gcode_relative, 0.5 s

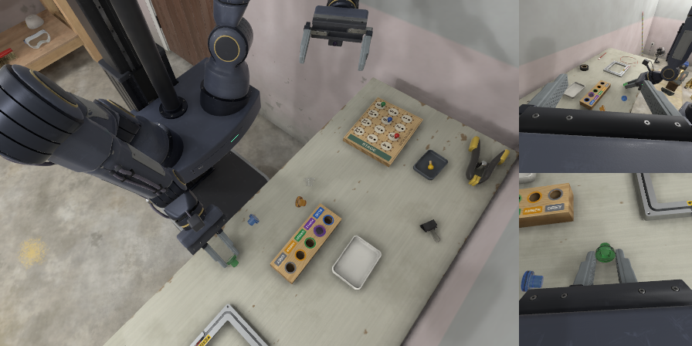R 427 -203 20, 75 -1 -66, -1 -100 0, 29. L 378 206 305, 47 -87 -16, -88 -48 0, 110. Camera 626 -242 722, -37 32 -87, 73 68 -6

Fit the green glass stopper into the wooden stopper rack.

T1 G91 G1 X1.9 Y2.7 Z15.1 A1.9 B1.5 C4.0 S0.0
T2 G91 G1 X0.3 Y0.2 Z-0.2
